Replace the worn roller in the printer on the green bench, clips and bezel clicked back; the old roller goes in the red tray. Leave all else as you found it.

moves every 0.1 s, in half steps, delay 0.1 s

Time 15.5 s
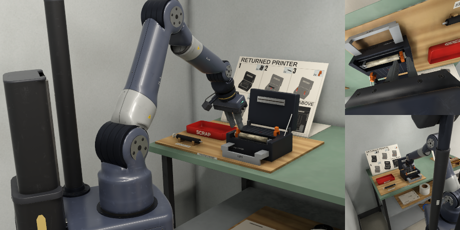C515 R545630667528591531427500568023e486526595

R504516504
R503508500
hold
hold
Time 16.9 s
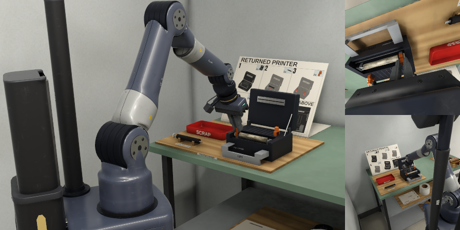C515 R546631668528591530427500568009e487527596

R511474509
R523478522
R531490534
R533500535
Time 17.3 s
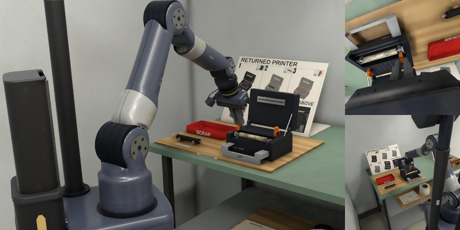C515 R550626671528591530427500568009e489529598

R523508522501500499500
R510512507
R503508500
R500502497500500500514
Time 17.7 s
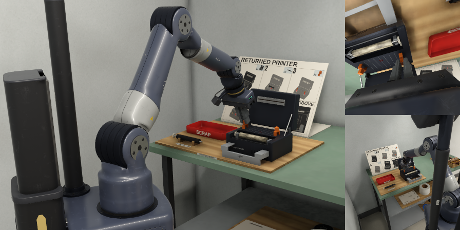C515 R554628676528591530427500568009e491532601

hold
hold
hold
hold
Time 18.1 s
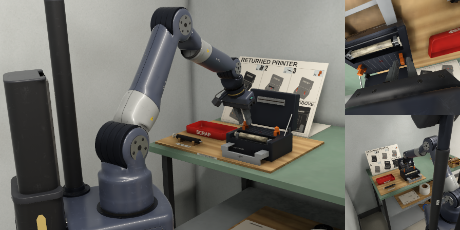C515 R554629676528591530427500568023e491532601

hold
R493480490500496500500
R491464481497488500500
R494470476492468500500
R500490476485450498500
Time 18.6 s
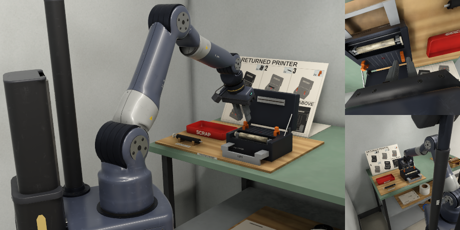C515 R553624673524592530419503558023e490529597

R504498477482442498500
R505500476482438498500
R505500473482438498500
R505500473482438498500
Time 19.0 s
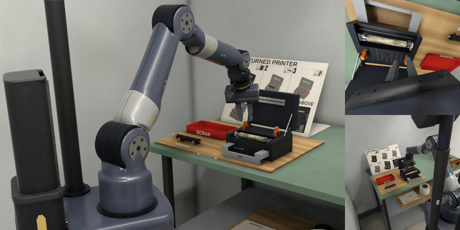C515 R554624668513596525402510515023e494530597

R505500473482440498500
R507500472482438498500
R507498472482438498500
R507500472482438498500
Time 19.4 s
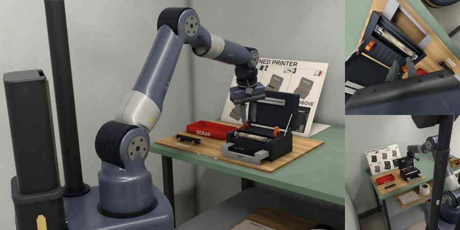C515 R555624662505599515406510468023e497533598

R508502473482438498500
R507504475483442497500
R505518479487456498500
R503530483492472500500
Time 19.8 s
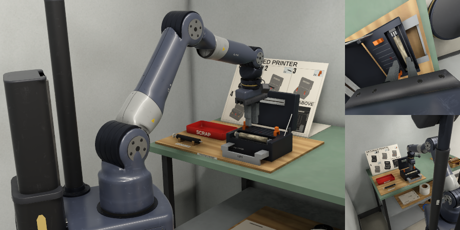C515 R557626657502600504427505431023e499535599

R503522489496484498500
hold
R499498499
hold
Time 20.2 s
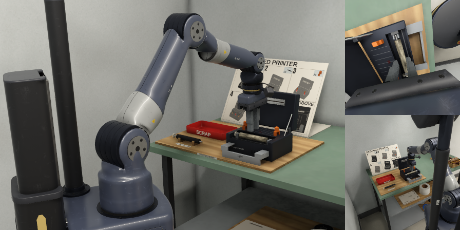C515 R557629656503600503433504426023e500536600

R499500499
R499506499
R500514497500502500500
R500518497
R499518499
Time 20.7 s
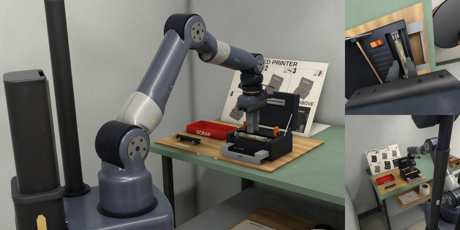C515 R558632656502600502432503427023e501537601

R499518499
R499516499
R500516497
R500514497
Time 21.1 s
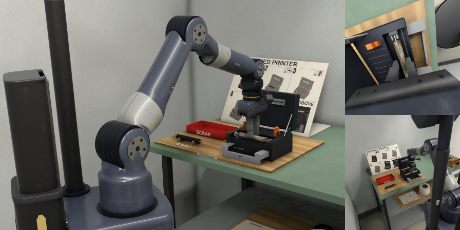C515 R558636656503600502432504427023e502539602

hold
R499500499
R499498499500500500477
hold
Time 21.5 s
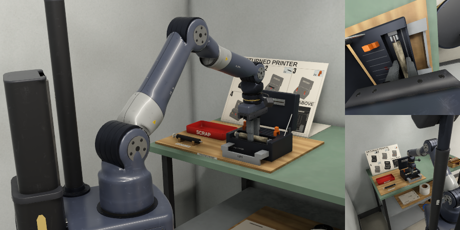C515 R558638656502600502432503427023e502539602

hold
hold
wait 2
R500486497
R499472499
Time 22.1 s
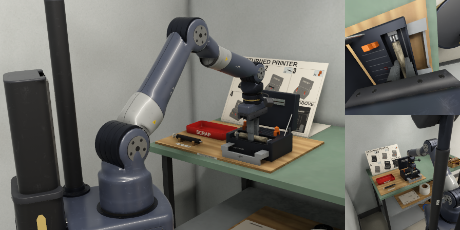C515 R558638656502600502432503427017e502539602

R492450500
R480440508503500497500
R456458532509500492500
R433484557515500486500
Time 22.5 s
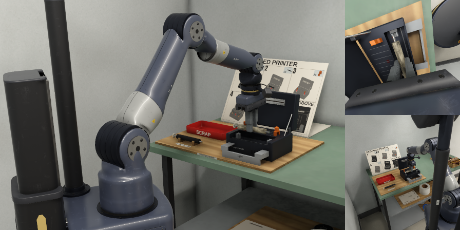C515 R555627658504600504432506427017e496534600

R421496568518500484500
R421498568519500485500
R425500569519500485500
R431502575516500485500
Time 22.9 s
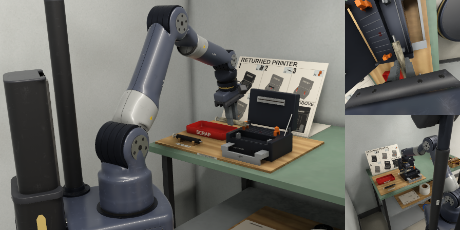C515 R538627674516597517434523429017e485529602

R442506584512500489500
R455510593507500493500
R478514597503500500500
R492516597498500504500
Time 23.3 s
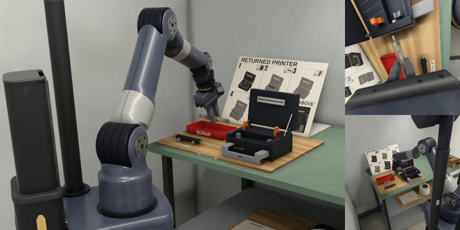C515 R526629694523594524436533431017e481536613

R502518599496500504500
R505522596496500504500
R504536570498500504500
R504548543500498503500
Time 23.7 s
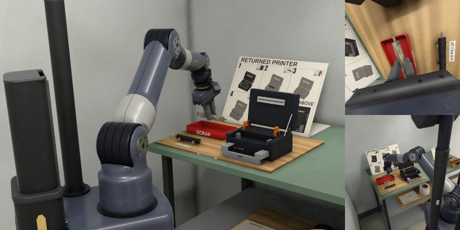C515 R527634715519596520434528430017e485556629

R501530518
R498508504
hold
hold
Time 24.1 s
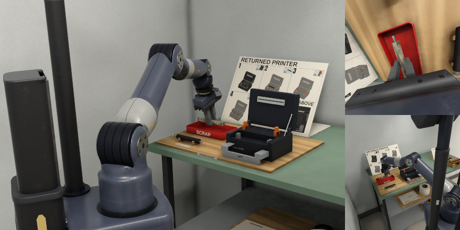C515 R527640719518596520435527430017e486560631

R503524497500502500500
R504546499
R503544497
R501522499
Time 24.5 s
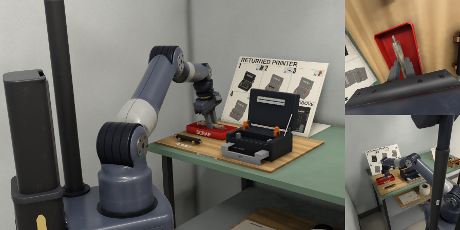C515 R528647719518596520434527430017e486564633

R499508499
hold
hold
R500498497
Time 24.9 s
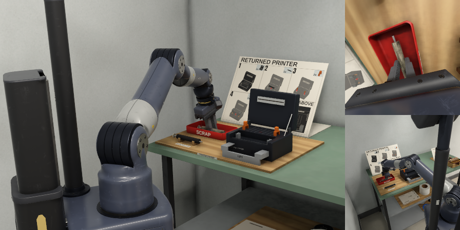C515 R528649719519596520434527430017e486564633

R500498497500500500510
R500498497500500500505
hold
hold
R497494497
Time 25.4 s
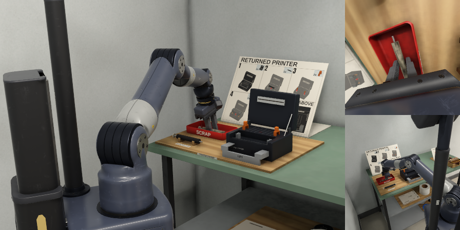C515 R528649719518596520434527430022e487564633

R496472496
R492450491
R478442477503500497500
R462446462504502496505
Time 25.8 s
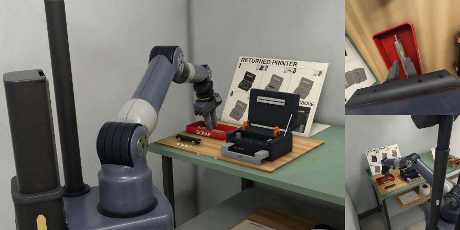C515 R527642718519596520434528430022e484557630

R443468444506502495500
R429492432507500493500
R424502426506500492500
R426506429506500492500
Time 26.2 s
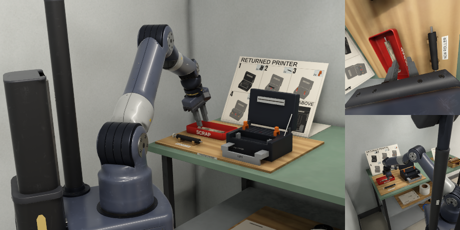C515 R513637706524594525435535432027e475539618

R437516438506500495500
R454524453504500496500
R474518475503500497500
R492506491
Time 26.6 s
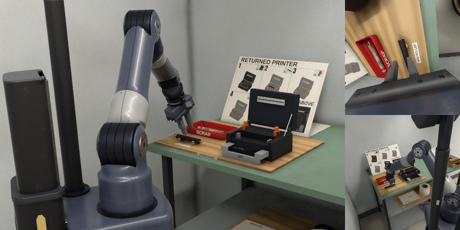C515 R501641694528591529437540434027e469533613

R500500497
hold
hold
hold
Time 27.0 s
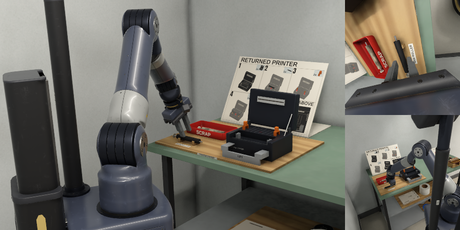C515 R500641694528591530437541434027e469533613

R504514504
R508528512500498500500
R507526510
R505518506
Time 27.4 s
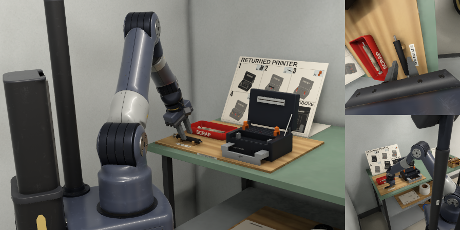C515 R502646696527592530438540433027e470536616

R504514504
R506514503
hold
hold
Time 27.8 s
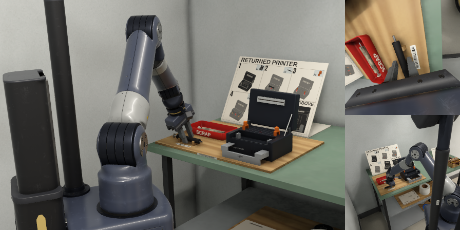C515 R503648697527591530438540433027e471538618

R499500499500500500473
R499500499
hold
hold
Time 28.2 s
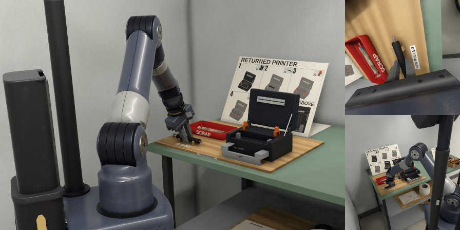C515 R502649697527592530438540433017e471538618

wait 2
R501486499
R501468499
R502438496
R509416492
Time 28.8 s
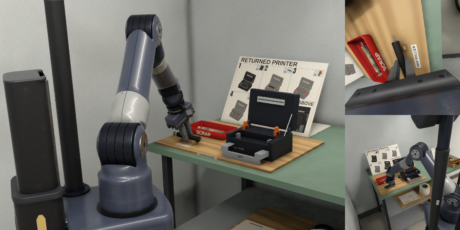C515 R503644697527591530438540433017e470535615

R533424477499500501500
R560444461
R580462451497500503500
R584478447496500504500
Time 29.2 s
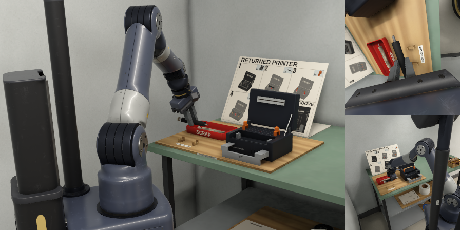C515 R512629691527592529437539433017e474528606

R583488442493500507500
R582490438490500510500
R579494438487500512500
R578498434484502515500
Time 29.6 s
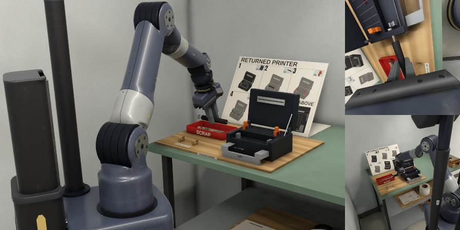C515 R531627679521595523435531430017e483528601

R578498434482500516500
R579498432482500516500
R578500434481500515500
R573504438482500513500
